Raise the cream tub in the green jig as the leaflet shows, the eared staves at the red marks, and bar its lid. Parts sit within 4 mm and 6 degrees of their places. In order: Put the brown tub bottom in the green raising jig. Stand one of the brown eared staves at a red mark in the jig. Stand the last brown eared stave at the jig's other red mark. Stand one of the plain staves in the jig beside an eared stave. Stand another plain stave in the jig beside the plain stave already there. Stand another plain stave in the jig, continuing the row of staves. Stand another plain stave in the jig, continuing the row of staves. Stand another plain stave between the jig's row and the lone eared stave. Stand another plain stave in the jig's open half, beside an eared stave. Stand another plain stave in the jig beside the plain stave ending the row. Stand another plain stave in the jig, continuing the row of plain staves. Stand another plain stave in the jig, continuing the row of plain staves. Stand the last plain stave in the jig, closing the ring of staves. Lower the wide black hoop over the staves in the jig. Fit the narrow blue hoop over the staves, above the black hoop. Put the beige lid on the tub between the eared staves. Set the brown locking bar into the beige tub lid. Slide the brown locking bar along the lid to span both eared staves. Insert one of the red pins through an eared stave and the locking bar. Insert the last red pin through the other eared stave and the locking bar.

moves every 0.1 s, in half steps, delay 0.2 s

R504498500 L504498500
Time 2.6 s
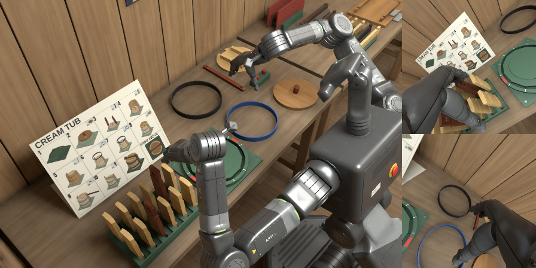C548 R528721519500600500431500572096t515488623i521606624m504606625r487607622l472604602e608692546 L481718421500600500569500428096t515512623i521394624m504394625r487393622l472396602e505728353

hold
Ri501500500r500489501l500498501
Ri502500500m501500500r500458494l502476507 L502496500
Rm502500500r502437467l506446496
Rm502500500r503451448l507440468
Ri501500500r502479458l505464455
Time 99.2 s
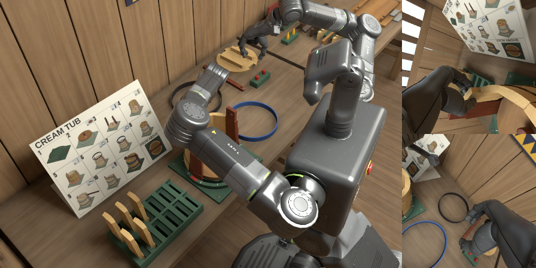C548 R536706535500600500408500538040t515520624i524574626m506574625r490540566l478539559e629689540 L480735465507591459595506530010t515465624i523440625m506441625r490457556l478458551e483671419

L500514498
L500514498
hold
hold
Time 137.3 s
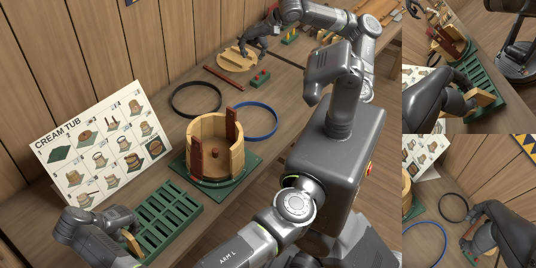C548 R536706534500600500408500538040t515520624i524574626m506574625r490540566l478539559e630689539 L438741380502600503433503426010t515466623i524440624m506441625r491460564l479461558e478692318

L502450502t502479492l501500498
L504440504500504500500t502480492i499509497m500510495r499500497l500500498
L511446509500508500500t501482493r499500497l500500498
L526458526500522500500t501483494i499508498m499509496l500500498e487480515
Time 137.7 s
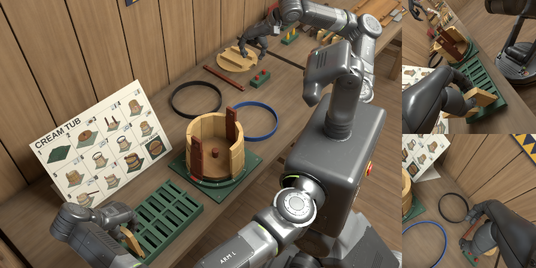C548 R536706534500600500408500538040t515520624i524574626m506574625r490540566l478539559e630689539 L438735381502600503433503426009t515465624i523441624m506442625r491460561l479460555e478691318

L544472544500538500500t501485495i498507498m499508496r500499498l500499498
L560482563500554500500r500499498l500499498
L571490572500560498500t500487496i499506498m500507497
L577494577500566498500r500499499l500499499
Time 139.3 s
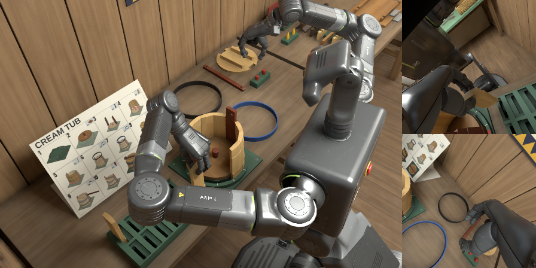C548 R536706535500600500408500538040t515520624i524574626m506574625r490540566l478539559e630689540 L487729431503600497422505562009t515465623i523441625m506441625r490457556l478458551e462683372

L573502570500564500500e549466624
L564500558500554500500e546480604
L550500544502542500500e541484579
L526500524502524500500t500486496e526488544
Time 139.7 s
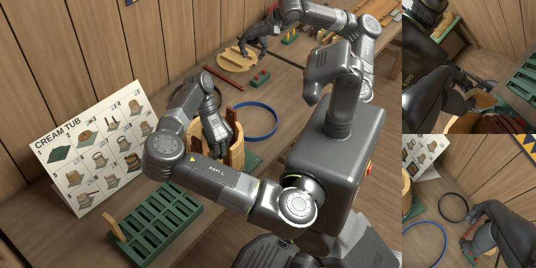C548 R537706535500600500408500538040t515520624i524574626m506574625r490540566l478539559e629689540 L502730445502600495455505589009t515465624i523441625m506441625r490457556l478458551e468675397

Le512492517
L500500498
L500498496i499505498m499508496
Lt500487496m499507497
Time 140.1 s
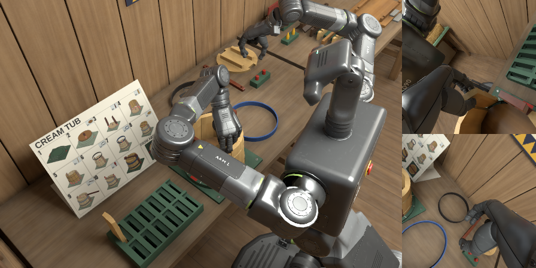C548 R536706535500600500408500538040t515520624i524574626m506574625r490540566l478539559e629689540 L507730450501600495469505595010t514466624i523441625m506442625r490457556l478458551e474674407

Lt500488496
Lm500507497
L500498496i500505499
L499498494
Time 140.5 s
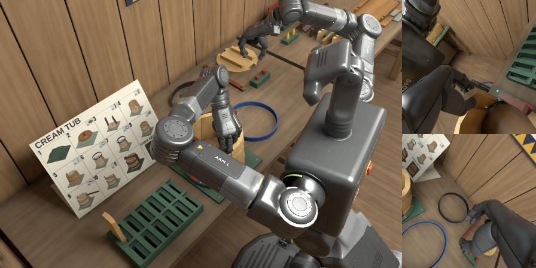C548 R536706535500600500408500538040t515520624i524574626m506574625r490540566l478539559e629689540 L507730450501600495469505595010t514466624i523441625m506441625r490457556l478458551e474673407

hold
hold
Lt500490496i499504498
Lt500490497m500506497
L504502502498500500500t500490497i499503499
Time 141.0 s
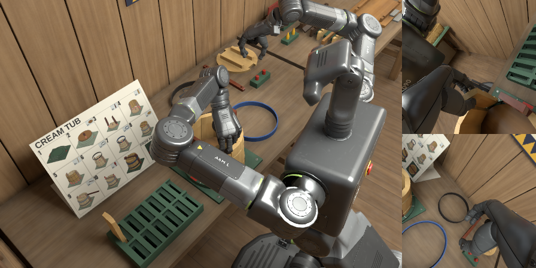C548 R536706535500600500408500538040t515520624i524574626m506574625r490540566l478539559e630689540 L507730449501600496469505595010t514466624i524441625m506441625r490457556l478458551e474673407

L509506507496500502500t501487496i499504499m500507497
L509514509t501485495i499505498m499508496
L507520505i499506498m499509496
L502524502
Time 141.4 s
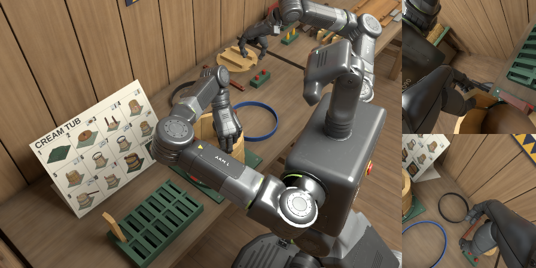C548 R536706535500600500408500538040t515520624i524574626m506574625r490540566l478539559e630689540 L507731450501600494469506595010t514466624i524441625m507441625r490457556l478458551e474674408

L500524498
L500518498
hold
hold
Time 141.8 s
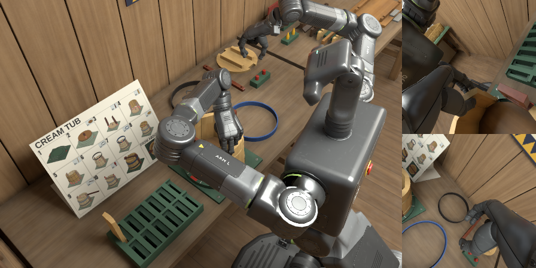C548 R536706535500600500408500538040t515520624i524574626m506574625r490540566l478539559e629689540 L508735451500600494469506595010t514466624i523441625m506441625r490457556l478458551e475677410

hold
L500512496500502500500e502500504
L500524496500502498500t501489497i499504499m500507498
L500520498500502498500t500496499i500501500m500502499
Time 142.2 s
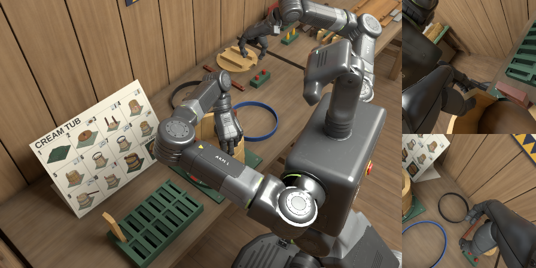C548 R536706535500600500408500538040t515520624i524574626m506574625r490540566l478539559e629689540 L508737451500600494469506595010t514466624i523441625m506441625r490457556l478458551e474678410

L500508498t500501500i500499500m500499500
Lt500501500i500499500
Lt500502500i500498500m500498500
Lt500502500i500498500m500498500
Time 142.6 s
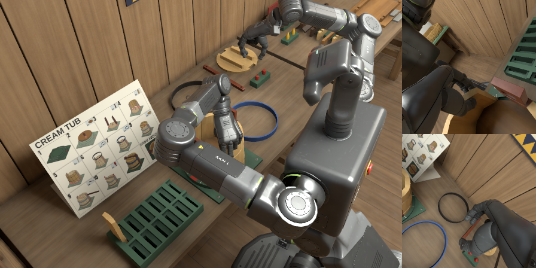C548 R536706535500600500408500538040t515520624i524574626m506574625r490540566l478539559e629689540 L508740451501600493470507595012t514467624i524440625m507440625r490457556l478458551e474679411

Lt500506500i500494500m500493500r500501501l500501501
Li500494500m500493500r500503503
Lt501505500r500502506l501502505
Lr500501504l501501504
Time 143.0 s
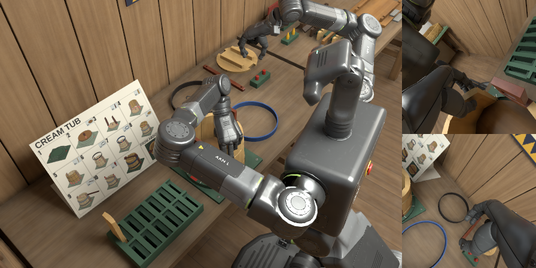C548 R536706535500600500408500538040t515520624i524574626m506574625r490540566l478539559e629689540 L508740451501600493470507595021t514471624i524435625m507435625r490458557l478459551e474679411

L500492498i500499500r500500503l501502504
L500466496r500500502l501501503
L493438493500496502500r500500502
L469428473500480504500r500500502l500500502e488458459
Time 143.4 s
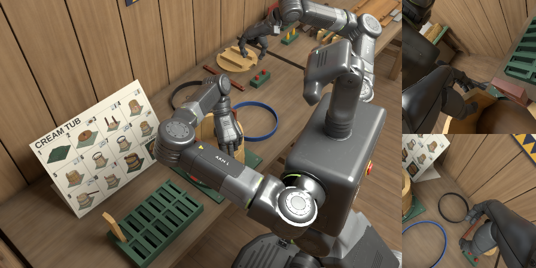C548 R536706535500600500408500538040t515520624i524574626m506574625r490540566l478539559e629689540 L508740451501600493470507595028t515475624i524432625m507432625r490460562l479461556e474679411

L441436451498462504500r500500502e473460428
L415452431498446504500r500500502l500500501e462468397
L403466423497438506500l500500501e461484385
L403480423497434506500e468496386
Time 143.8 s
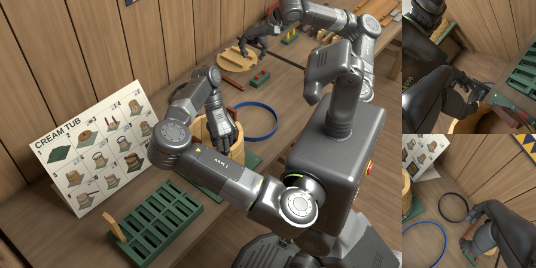C548 R537706535500600500408500538040t515520624i524574626m506574625r490540566l478539559e629689540 L500727445500600493455506589028t515475624i524432625m507432625r490460565l479461558e472672403

L405482426497432506500e476498394
L409490432496432504500e485500399
L410494436494432505500e490508409
L406500436494432505500e494510416
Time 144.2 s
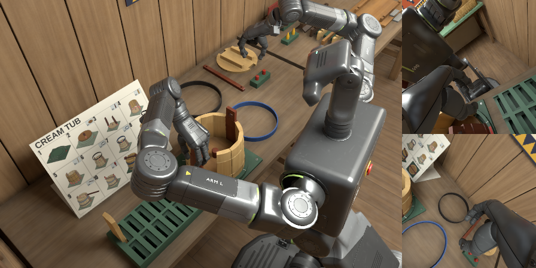C548 R536706534500600500408500538040t515520624i524574626m506574625r490540566l478539559e630689540 L482723431500600491421505561028t515475624i524432625m507432625r490460566l479461559e465670381

L404500436494432503500e497514424
L406502438494432503500e500512434
L408504438494432503500e503512440
L408504438494432503500e503512447
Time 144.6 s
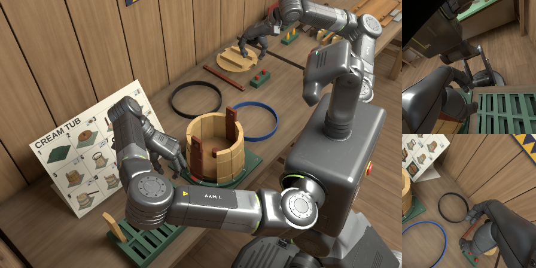C548 R536706535500600500408500538040t515520624i524574626m506574625r490540566l478539559e630689539 L464723419503599488402505520028t515475624i524432625m507432625r490460566l479461559e464672364

L406506440494432503500e504514455
L406506440494434501500e505516463
L406508440494434501500e502518474
L406512438494432499500e500518482
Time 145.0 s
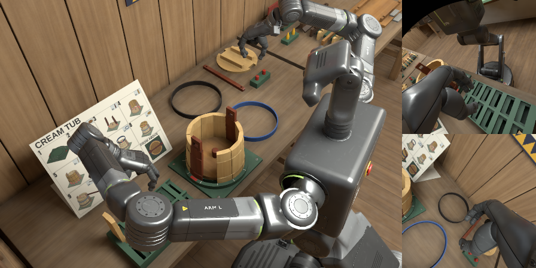C548 R536706534500600500408500538040t515520624i524574626m506574625r490540566l478539559e630689540 L446724408508599486404504474028t515475624i524432625m507432625r490460566l479461559e464675354

L410518442494434499500e495518494
L427526452494446499500
L447538465496462498500
L470530481498480500500
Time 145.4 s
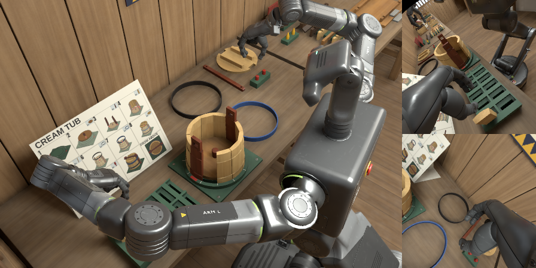C548 R536706534500600500408500538040t515520624i524574626m506574625r490540566l478539559e630689539 L428727397516598488424504435028t515475624i524432625m507432625r490460566l479461559e464678350

hold
hold
hold
hold
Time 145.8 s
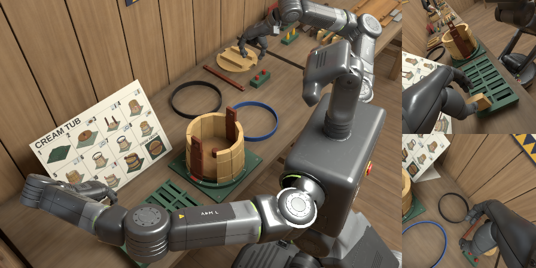C548 R536706534500600500408500538040t515520624i524574626m506574625r490540566l478539559e630689539 L423732393518598489433504426028t515475624i524432625m507432625r490460566l479461559e463682351

hold
L502516502
L504532502
L504544502
L502540500t500498500i500502500m500503500
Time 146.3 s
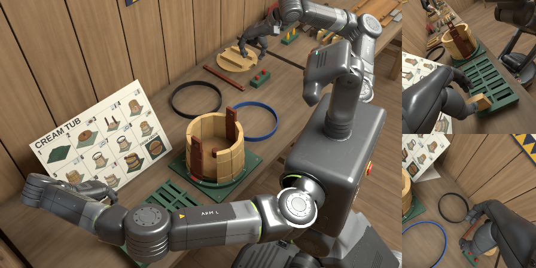C548 R536706534500600500408500538040t515520624i524574626m506574625r490540566l478539559e630689539 L423733394517598489433503426028t515475624i524432625m507432625r490460566l479461559e463682351

L500528500t500493500i500508500m500505500
Lt500490500i500509500m500505500
Lt500497500i500505500m500505500
Lt500497500i500503500m500505500
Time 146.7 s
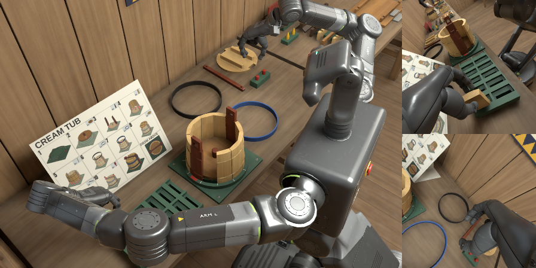C548 R536706534500600500408500538040t515520624i524574626m506574625r490540566l478539559e630689539 L423741394518598488433503426023t515472624i524435625m507434625r490460566l479461559e463686351

Lt500497499i500502499m500502499
Lt501485495i499508497m499506497r500500498l500499498
Lt503476491i498512496m499510495r500500497l501500497
L502492498i498512496l501499497
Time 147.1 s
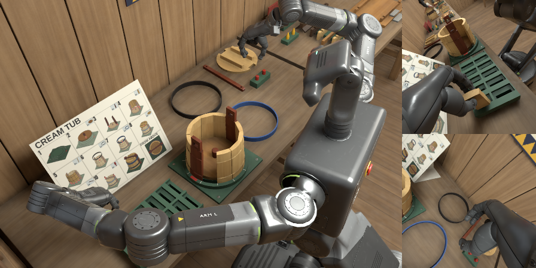C548 R536706534500600500408500538040t515520624i524574626m506574625r490540566l478539559e630689539 L423741394517598488433503426013t515468624i524440625m507440625r490460566l479461559e463686351

L502472498r500500497l501499497
L502450500t503480492r500500497
L506440503500504500500t502482493i498510496m500508496r500500497l500500498e504468504
L515444507500510500500t502484494i498509497m500508497r500500497l500500498
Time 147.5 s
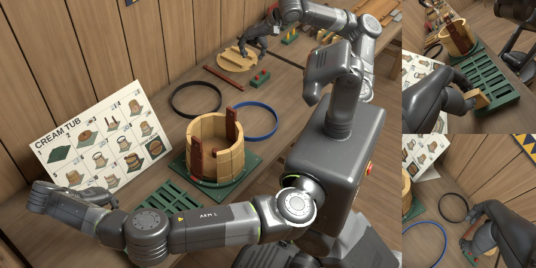C548 R536706534500600500408500538040t515520624i524574626m506574625r490540566l478539559e630689539 L423740394518598488433503426009t515465624i524441625m506440624r490460562l479460556e463685351

L532456515500526500500t502485495m500507497l500500498
L548470524500542500500t502486495i498508497r500499498l500499498
L563482532500556498500m499506497
L572488538500564498500t502487496r499499499l500499499
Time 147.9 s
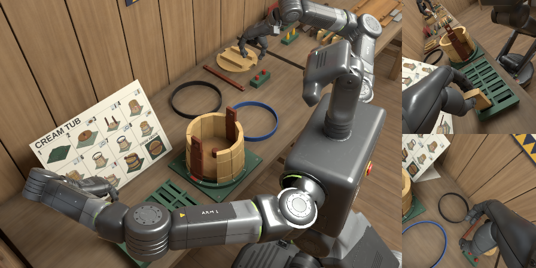C548 R536706534500600500408500538040t515520624i524574626m506574625r490540566l478539559e630689539 L425729395516598487428503431009t515465624i524441625m507440625r491460559l479460553e464680351

L574492541500568498500t502488496r499499499l500499499e500482526
L574492543500568500500t502487496e499482530
L572494542500568500500e497480538
L572498544500568498500t502485495r500499499e498484544
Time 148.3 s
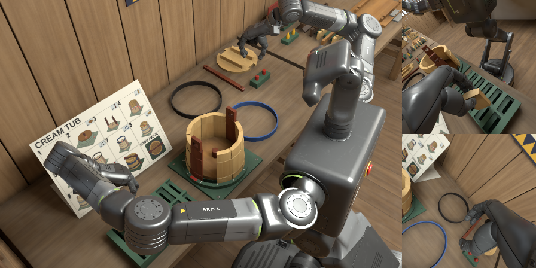C548 R536706534500600500408500538040t515520624i524574626m506574625r490540566l478539559e630689539 L438727402511598482406504465010t515465624i523441625m506440624r490459557l478459551e464677354

L570498544500568498500
L570500546500568498500
L569498548500568498500e503484556
L567502548500568498500e510468565
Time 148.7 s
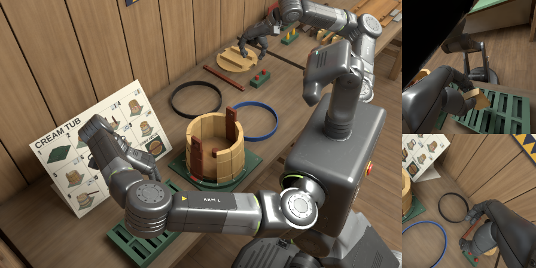C548 R536706534500600500408500538040t515520624i524574626m506574625r490540566l478539559e630689540 L451727411502598478401504510010t515465624i523441625m506440624r490458556l478458551e463674362

L567500548500568498500e517456573
L566502546500568500500e521456572
L567502548500568500500e523464572
L567502548500568500500e529462576
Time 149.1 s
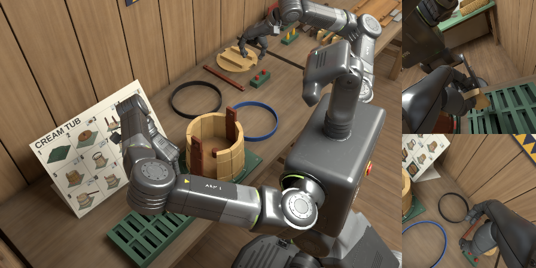C548 R536706535500600500408500538040t515520624i524574626m506574625r490540566l478539559e630689540 L463727420493598480415505553010t515465624i523441625m506440624r490458556l478458551e465669374

L565502548500566498500e533466577
L565504548500568498500e533476575
L563506548500568498500e528490568
L563504548500568500500e530494568
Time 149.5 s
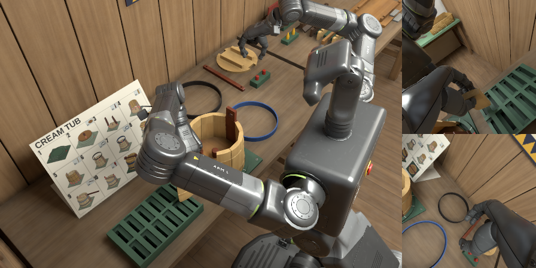C548 R536706535500600500408500538040t515520624i524574626m506574625r490540566l478539559e630689539 L476728430484598484447505584010t515465624i523441625m506440624r490458556l478458551e470661388

L561504549500566500500e532496565
L561506547500566500500e536496565
L550504540500556498500e529498550
L539502531500542500500e526498540
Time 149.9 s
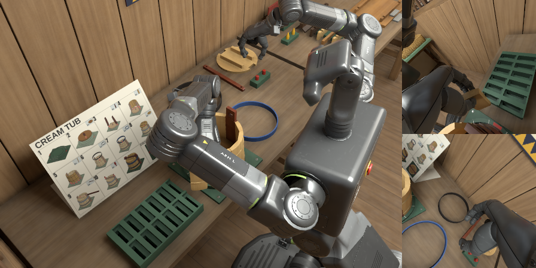C548 R536706535500600500408500538040t515520624i524574626m506574625r490540566l478539559e629689540 L488729440479598492489506599010t515465624i523441625m506440624r490458556l478458551e476660401

L522500516500524500500
hold
hold
hold
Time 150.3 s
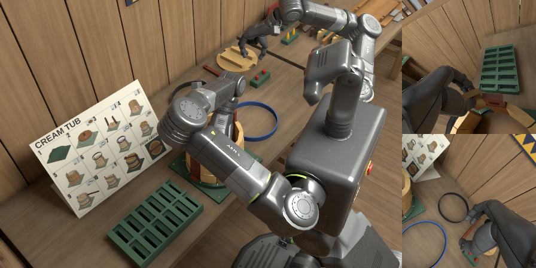C548 R537706535500600500408500538040t515520624i524574626m506574625r490540566l478539559e629689540 L496730447478598498519506598010t515465624i523441625m506440624r490458556l478458551e481660409

hold
L503504508502496500500
L503510516504494502500
L503518516
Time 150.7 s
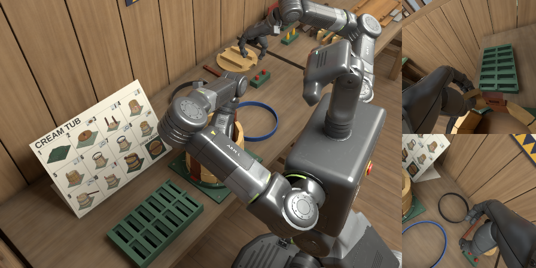C548 R536706534500600500407500538040t515520624i524574626m506574625r490540566l478539559e629689540 L496730447478598498520506598010t515465624i523441625m506440624r490458556l478458551e481660409

L501524508502498502500
L500526502m500505498r500499500
L500522498
L500514498
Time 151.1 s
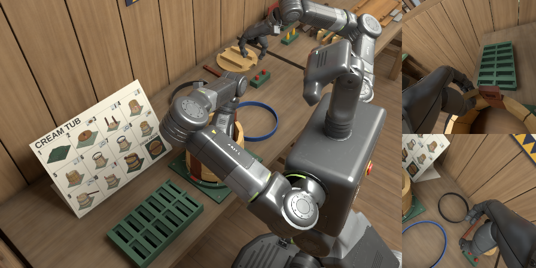C548 R537706535500600500408500538040t515520624i524574626m506574625r490540566l478539559e629689540 L496734450477597499517505598010t515465624i523441625m506440624r490458556l478458551e482662412

hold
hold
hold
L502512496e503502506
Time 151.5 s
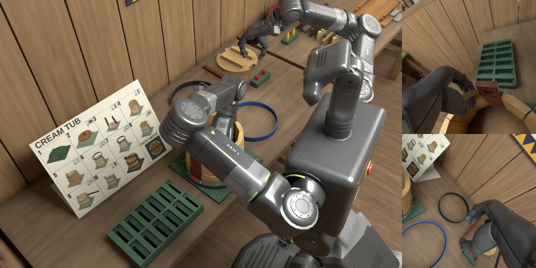C548 R536706535500600500408500538040t515520624i524574626m506574625r490540566l478539559e629689540 L496737450477597499517505598010t515465624i523441625m506440624r490457556l478458551e481664413

L502522496t501489497i499506498m500504499e503508510
L502522498t500496499i500502499m500501499
Lt500501500i500499500m500499500
Lt500501500i500499500m500499500
Lt500502500i500498500m500498500
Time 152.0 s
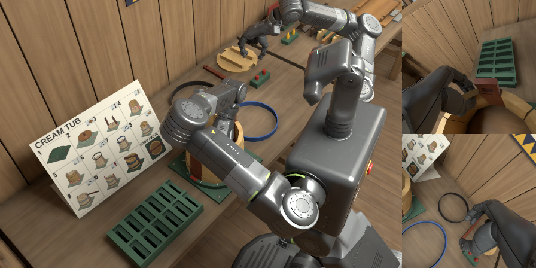C548 R536706535500600500408500538040t515520624i524574626m506574625r490540566l478539559e630689540 L496740450477597499517505598010t515466624i523441625m507440625r490457556l478458551e481665414

Lt500502500i500498500m500498500
Lt500506500i500494500m500494500r500501501l500501501
Lt501506500i500494500r500500503
Li500495500r500501504l501502505
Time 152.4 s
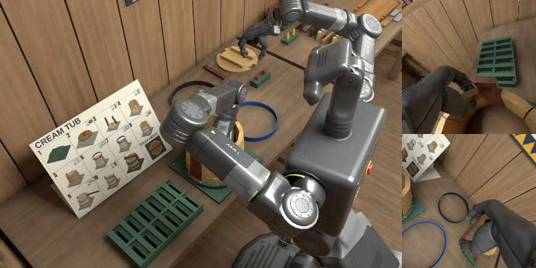C548 R536706535500600500408500538040t515520624i524574626m506574625r490540566l478539559e630689540 L496741450477597500517505598016t514469624i524438625m507437625r490457556l478458551e481665414

Lr500501503l501501504
L500492496t500501500m500499500r500503504l501502503
L500462496r500502504l500500504
L500424496l500500504
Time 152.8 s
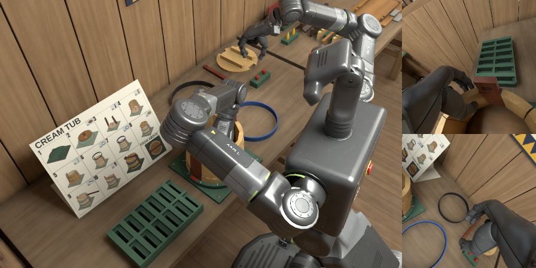C548 R536706535500600500408500538040t515520624i524574626m506574625r490540566l478539559e630689540 L496741450477597500517505598027t515474624i524432625m507432625r490459561l479460555e481665414

L500384498r500500502e516438474
L500366498r500500502e525424470
L502372498e540416472
L502396496e546422478
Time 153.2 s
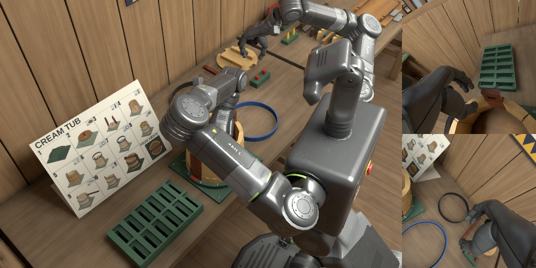C548 R536706535500600500408500538040t515520624i524574626m506574625r490540566l478539559e630689540 L496725450477597500517504598027t515474624i524432625m507432625r490460565l479461559e482659411

L500436496e535446487
hold
L500496498
hold
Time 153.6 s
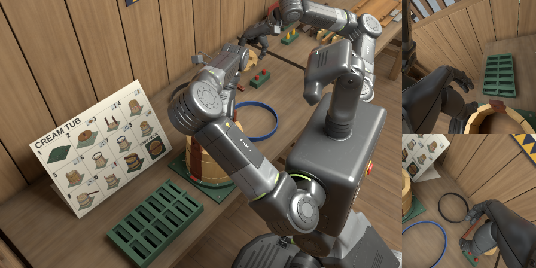C548 R537706535500600500408500538040t515520624i524574626m506574625r490540566l478539559e629689540 L496708450477597500517504598027t515474624i524432625m507432625r490460566l479461560e489645406

hold
hold
hold
B499494502
B497482505
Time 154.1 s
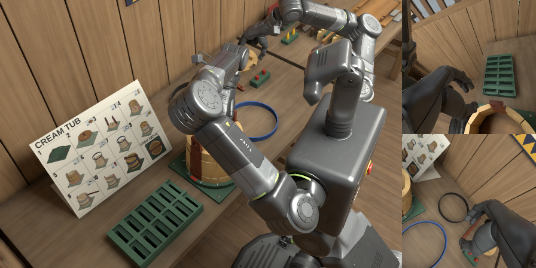C548 R536706535500600500408500538040t515520624i524574626m506574625r490540566l478539559e630689540 L496708450477597500517505598027t515474624i524432625m507432625r490460566l479461560e490644406

B496470509
B494459512
B493452514
B492447515
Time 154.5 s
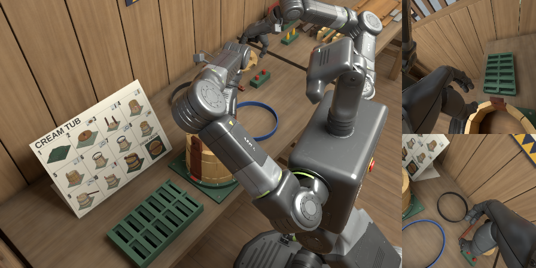C548 R538705538500600501407500537040t515520624i524574626m506574625r490540566l478539559e632689545 L499708453478597500516504599027t515474624i524432625m507432625r490460566l479461560e494644410

B493448515
B493451514
B494457512
B495467510
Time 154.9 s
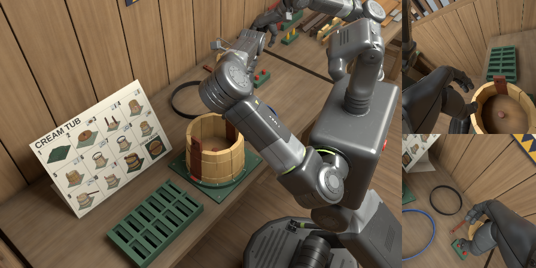C548 R548706554500600500406500533040t515520624i524574626m506574625r490540566l478539559e640689564 L513708468477597498512505599027t515474624i524432625m507432625r490460566l479461560e508644423

B497478507
B499491503
hold
hold
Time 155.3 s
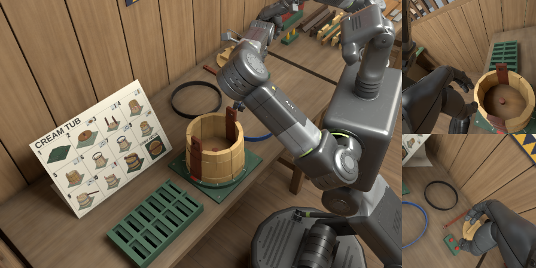C548 R553706565500600500405500530040t515520624i524574626m506574625r490540566l478539559e644689577 L520708477477597497509505599027t515474624i524432625m507432625r490460566l479461560e517644431

hold
hold
hold
hold
